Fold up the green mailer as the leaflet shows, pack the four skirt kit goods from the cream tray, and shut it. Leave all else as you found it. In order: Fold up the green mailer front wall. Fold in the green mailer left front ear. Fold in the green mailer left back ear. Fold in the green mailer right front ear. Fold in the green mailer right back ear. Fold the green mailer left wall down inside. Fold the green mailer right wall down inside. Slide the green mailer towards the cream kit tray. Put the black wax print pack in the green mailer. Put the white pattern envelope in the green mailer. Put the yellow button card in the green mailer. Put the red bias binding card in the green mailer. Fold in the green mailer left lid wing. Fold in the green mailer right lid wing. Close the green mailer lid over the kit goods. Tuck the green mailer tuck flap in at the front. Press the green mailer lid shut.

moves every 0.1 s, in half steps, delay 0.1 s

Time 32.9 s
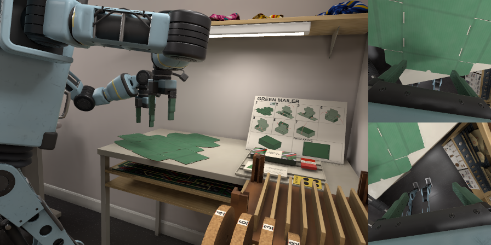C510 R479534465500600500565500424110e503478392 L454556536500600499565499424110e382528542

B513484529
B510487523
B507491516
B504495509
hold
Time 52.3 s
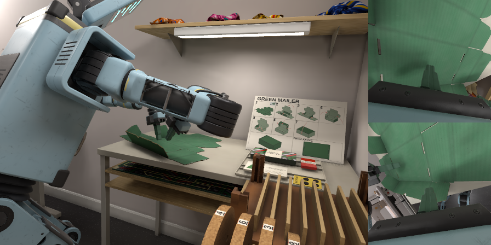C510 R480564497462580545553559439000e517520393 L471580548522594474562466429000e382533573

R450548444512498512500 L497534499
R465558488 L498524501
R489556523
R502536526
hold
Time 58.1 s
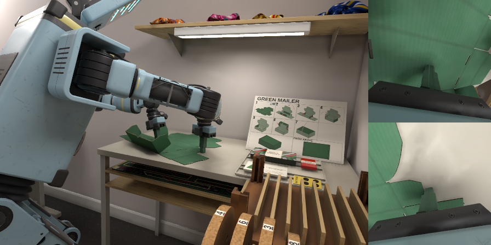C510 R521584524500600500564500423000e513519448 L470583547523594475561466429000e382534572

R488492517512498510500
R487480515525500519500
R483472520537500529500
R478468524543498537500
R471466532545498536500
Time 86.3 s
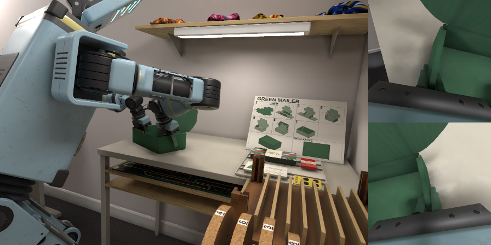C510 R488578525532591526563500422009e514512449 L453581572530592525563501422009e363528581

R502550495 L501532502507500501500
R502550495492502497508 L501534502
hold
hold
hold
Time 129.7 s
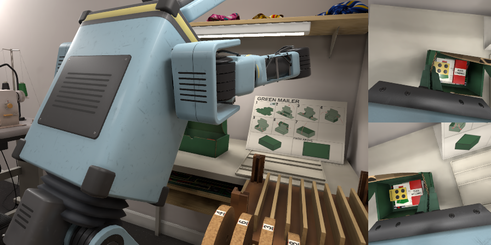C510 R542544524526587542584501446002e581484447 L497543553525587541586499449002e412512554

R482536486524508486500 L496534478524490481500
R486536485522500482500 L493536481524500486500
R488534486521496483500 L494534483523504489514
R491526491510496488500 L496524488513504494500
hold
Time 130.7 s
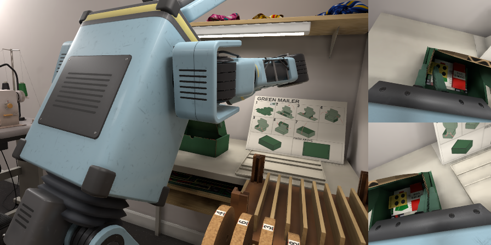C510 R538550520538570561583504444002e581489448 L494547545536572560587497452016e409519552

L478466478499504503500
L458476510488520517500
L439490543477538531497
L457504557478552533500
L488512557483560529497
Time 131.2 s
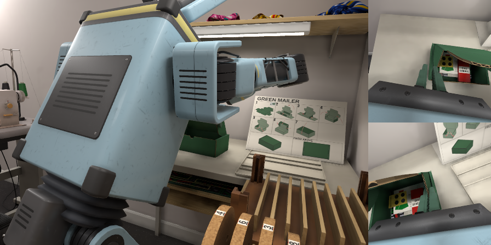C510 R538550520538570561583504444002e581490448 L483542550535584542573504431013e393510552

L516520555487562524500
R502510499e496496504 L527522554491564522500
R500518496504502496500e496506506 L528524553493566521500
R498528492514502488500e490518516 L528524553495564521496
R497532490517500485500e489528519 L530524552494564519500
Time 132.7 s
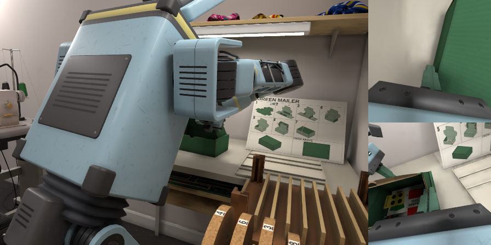C510 R537556518544554572584503446002e578495452 L526568563517598489448500415000e441514548

R499504498 L521536470
R491488487 L505522484
R480474472
R476470465e498486501
R483472461496500502500e504480494
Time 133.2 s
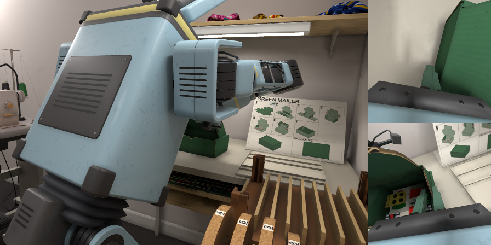C510 R534553514544556570584503445016e579494452 L530574558517598489447499415000e446517545

R515472448482498518500e538462441
R542470435464494536495e571456378
R540452440456494542500e567468369
R517436458455494540495e538490410
R491424478451494537500e515504466 L498510501
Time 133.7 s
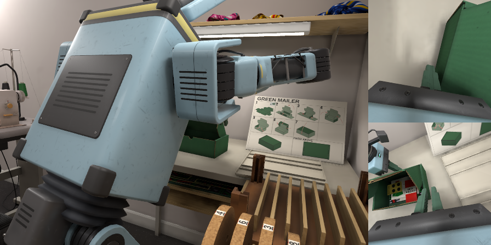C510 R540541499524583550585508447003e591486429 L530574558517598489447500415000e446516545

R473412491450494534495e493486512 L497516504e498506501
R447422515459496525500e467466561 L499518503e497510499
R421446543468498516500e444464599 L498520501
R408476561477498507500e430472611
R406492571487498500500
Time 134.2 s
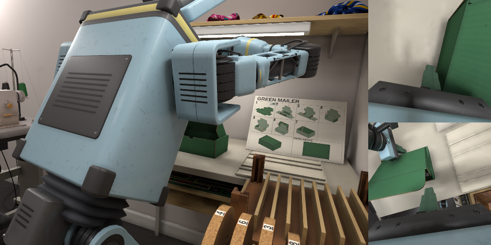C510 R525524505505598518585505447000e581480446 L530576559517598489447499415000e447518544

R404504576492500497500
R407508582494500496500 L504510494
R436510560496500497500
R477510529 L504512498
hold
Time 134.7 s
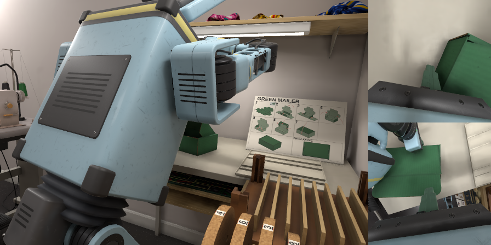C510 R505525519508599511585499448000e562478465 L530577558516598488447498415000e447518544

hold
hold
hold
hold
hold
R501502502
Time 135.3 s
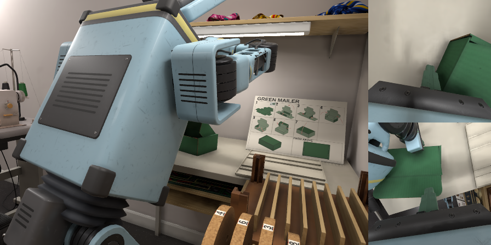C510 R506525519507599512585500448000e562478464 L530577558517598489447499415000e447518544

hold
hold
hold
R471502523500512500500e468492520
R442506544500522500500e432490543
R429516551500524500500
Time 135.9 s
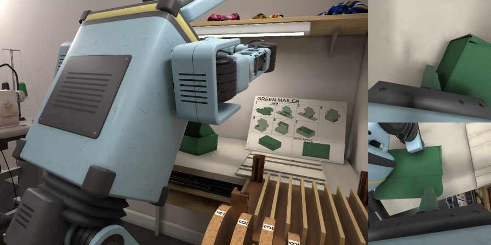C510 R502525522508599512582500443000e555477468 L530577558517598489447499415000e446518544

R442532540500522500500
R457554512
R469572486500504500500 L498504501
R472580471 L487502506501506497500
R472582469e499536507 L478498513502514499500
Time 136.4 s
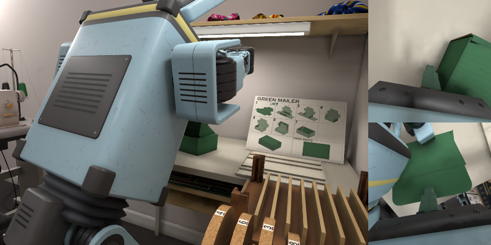C510 R489538526509599510574500433000e546485475 L530578558517598489447500415000e445519545

R476584474e498532505 L470498517500516500500
R480586478 L470500515500516500500
R485588483 L470500515500516500500
R489588487500500500500 L470502512500514500500
R498570496 L482500509500508500500
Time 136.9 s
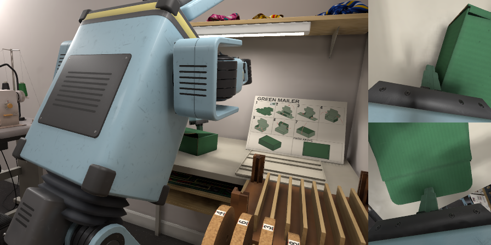C510 R483561519509599510574500433000e545496477 L522577562516598487435501424000e439518547

R507554505
R513544513
R517542516
R511542508e500516500
R503548501
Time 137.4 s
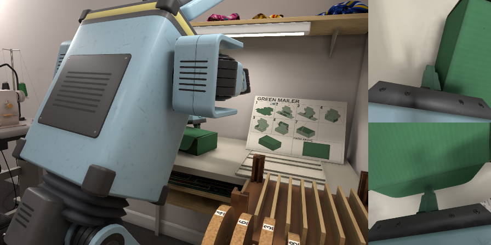C510 R485573521509599511574500433000e544502477 L520577562515598487434501425000e438518548

R502550499
R507536505
R510516506
R509496509
R513474513
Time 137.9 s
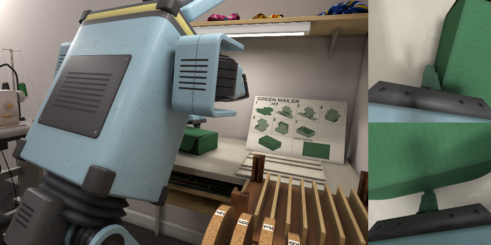C510 R484582521509599510574500433000e544506477 L520577563516598487434501425000e438519548

R518454518
R519442520
R519438520e510460497
R518434518
R517436516
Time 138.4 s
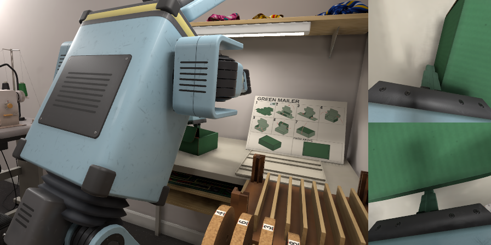C510 R488570524509599510574500433000e546498476 L520578563515598487434501425000e438519548

R518450518
R522470522
R524486526
R522498522
R514504515 L499516498
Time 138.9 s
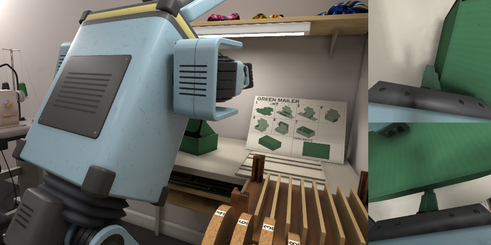C510 R492562529509599510574500433000e547496476 L520577563514598486433500426000e439518548

R508506507 L500524500501500497500
L500530500
R505498506 L500534500
L500532500
R502496504 L500528500
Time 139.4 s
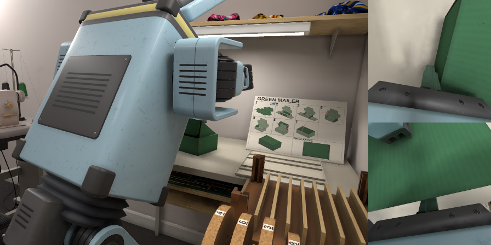C510 R493563530509599510574500433000e547497476 L520580563514598486433499426000e440520547

hold
R504496503
hold
L500514500
R504494503
R493480490502498499500
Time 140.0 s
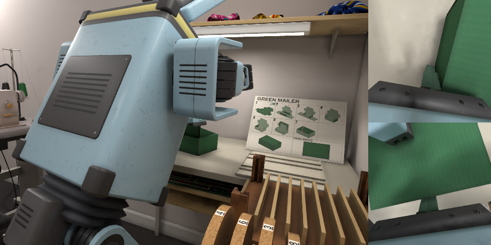C510 R492563530509599510574500433000e547497476 L520581563514598486433499426000e440520547

R483460479
R494438492e499460498
R511432513500498500500e502456495
R525480528 L498510501501498497500
R526534530 L498512501501496497500
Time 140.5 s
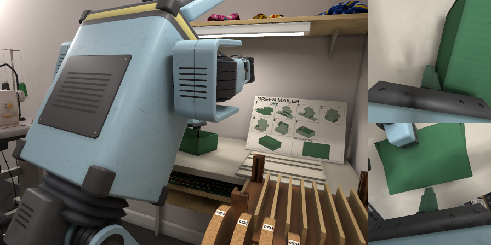C510 R493552530509599511575500434000e547490475 L520581563515598487434500425000e439520547

R518556518
R504546504
R499534498
R496526497
R496522497
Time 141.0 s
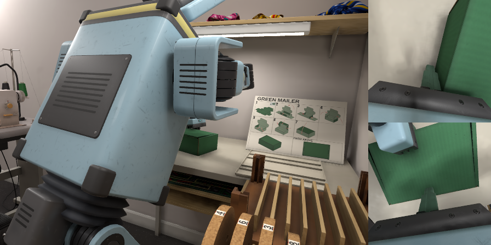C510 R495563532509599511575500434000e547497476 L520583563516598487435500424000e438521547

R499516498
R500508500
hold
hold
R501478497 L502488504
R503448492500500500522e507466496 L505470506
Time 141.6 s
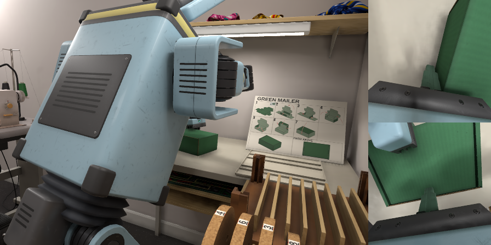C510 R495563532509599510576500435000e547497475 L520582563516598487435500424000e438521547

R515434477505502502500e533456481 L509442509
R529442459509502505540e560460464 L509422509
R540452449512500505500 L508408507
R541464448512500505534 L499410507500498500522
R542470446511500504500 L469422524500488500500
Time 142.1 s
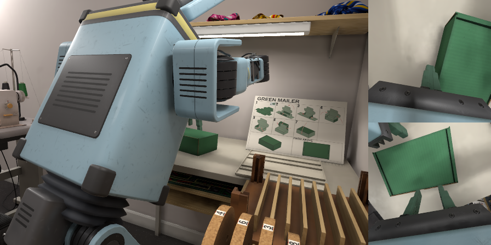C510 R503549522505598519575508434058e562488466 L522562565516598487435501424006e439511549

R545472442511500504530 L437432540500474500538e437466526
R553478436510500502500 L423444542499468498500e418472527
R562486427508502503530 L421452539501468497531
R569494419507502501500e569496410 L421468530502468499500
R570498421504500500500e564496404 L418480523502466499530
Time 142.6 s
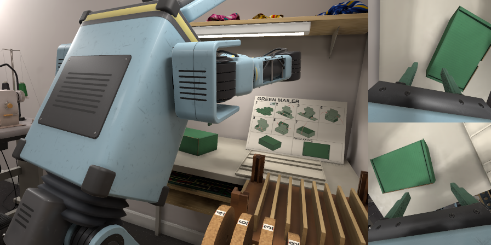C510 R518544504503596528574517435110e582485447 L503547575521598493458502409066e419505554

R544500449503500501500 L416490519501464497500
R514500482 L418492518501466497530
L417498517501466497500
L423494516501468497500
L451496509502480499500
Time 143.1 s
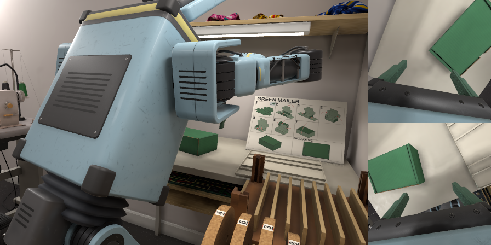C510 R524544497503596529574518435110e587486438 L480545579524597501489504401110e395505553

hold
hold
hold
hold
hold
hold
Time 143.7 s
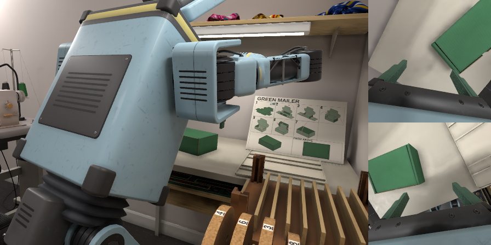C510 R524544497503596529574518435110e587486438 L478545579524597503491505400110e393505553

L500500500
R498500501
hold
hold
hold
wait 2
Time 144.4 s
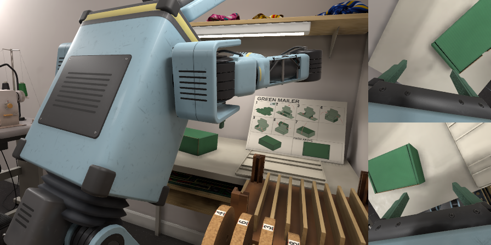C510 R524544497503596529574518435110e587486438 L478545579524597503491505400110e393505553

hold
hold
hold
hold
hold
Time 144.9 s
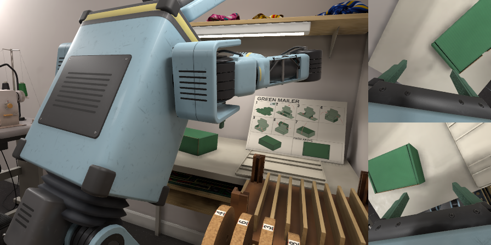C510 R524544497503596529574518435110e587486438 L478545579524597503491505400110e393505553

done
